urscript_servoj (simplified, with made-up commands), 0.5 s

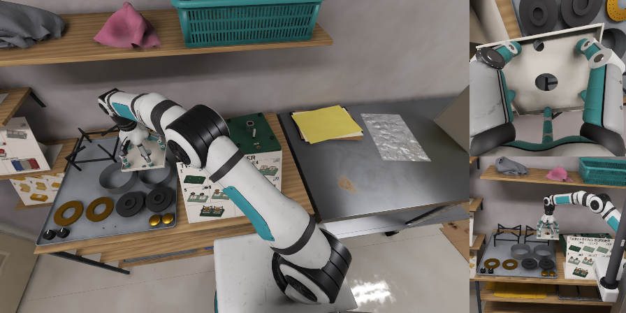R joints -43 53 58 0 68 16, 568 484 239, 0 0 -100, 89 45 0, 136, tips 0 -75 147, 75 -24 147, 44 63 147, -44 61 147, -72 -22 147. Torso joints 839. Base. Camera 16 182 895, 59 -8 -81, -14 -99 0
servoj([-0.7574, 0.9304, 1.0148, 0.0019, 1.1940, 0.2855])
rq_move(36)
set_thumb([0.000, -0.075, 0.147])
set_index([0.075, -0.024, 0.147])
set_middle([0.044, 0.063, 0.147])
set_ring([-0.044, 0.061, 0.147])
set_little([-0.072, -0.022, 0.147])
set_torso([0.839])
set_base([0.000, 0.000, 0.0000])

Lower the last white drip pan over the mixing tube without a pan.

servoj([-0.7553, 0.9252, 1.0203, 0.0021, 1.1927, 0.2840])
rq_move(0)
set_thumb([0.000, -0.098, 0.140])
set_middle([0.084, 0.088, 0.123])
set_ring([-0.068, 0.099, 0.125])
set_little([-0.111, -0.046, 0.124])
